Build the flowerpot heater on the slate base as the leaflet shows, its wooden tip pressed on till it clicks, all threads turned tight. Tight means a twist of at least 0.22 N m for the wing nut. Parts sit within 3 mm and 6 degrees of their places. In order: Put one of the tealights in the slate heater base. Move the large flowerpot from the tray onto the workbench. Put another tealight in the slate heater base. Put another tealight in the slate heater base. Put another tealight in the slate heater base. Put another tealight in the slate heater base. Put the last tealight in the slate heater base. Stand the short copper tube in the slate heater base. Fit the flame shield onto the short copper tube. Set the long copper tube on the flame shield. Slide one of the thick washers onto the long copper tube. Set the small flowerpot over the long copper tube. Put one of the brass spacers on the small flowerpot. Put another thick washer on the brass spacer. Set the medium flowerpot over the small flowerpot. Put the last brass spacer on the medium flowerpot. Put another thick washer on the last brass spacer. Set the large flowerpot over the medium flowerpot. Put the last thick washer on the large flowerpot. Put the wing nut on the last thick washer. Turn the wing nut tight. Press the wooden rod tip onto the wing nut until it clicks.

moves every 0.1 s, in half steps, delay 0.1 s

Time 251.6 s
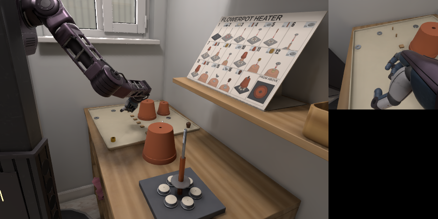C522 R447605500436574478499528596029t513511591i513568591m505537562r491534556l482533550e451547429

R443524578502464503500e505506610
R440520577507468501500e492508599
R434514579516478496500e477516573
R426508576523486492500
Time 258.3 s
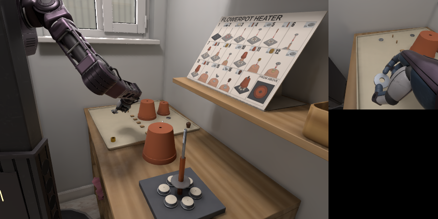C522 R443602489438579498513512598016t514518592i514556592m505538553r492536547l481535542e449539409

R560464423498538497500e435488431
R560466423498538497500e419508442
R560468423497538495500e416518458
R559466421497540495500e427510465
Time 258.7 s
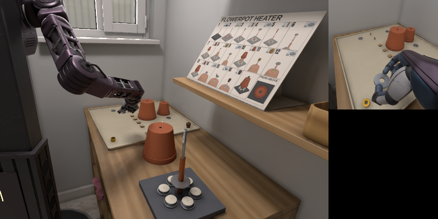C522 R456594473442581514539513591016t514518592i514556592m505538553r492536547l481535542e437535394

R556466420498540497500
R557468422498538497500
R558468424499538494500e466486476
R558466424499538494500e458510491
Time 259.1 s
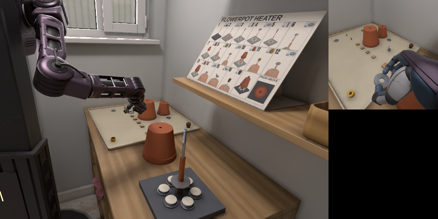C522 R468587457451583528564512576016t514518592i514556592m505538553r492536547l481535542e425534387

R556466424497538495500e462518501
R554466425498538497500e473518506
R556466424498538497500e482518508
R556466424497538495500e491512505
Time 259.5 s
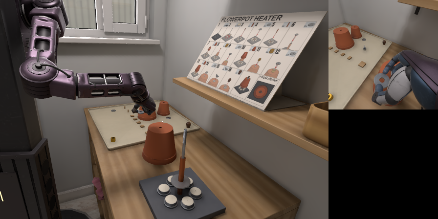C522 R481580440463584539583510555016t514518592i514556592m505538553r492536547l481535542e417536386

R556466424497538495500e498498497
R553466424497538495500e503496498
R550468421497538495500e504502502
R544472420499538494500e503500501
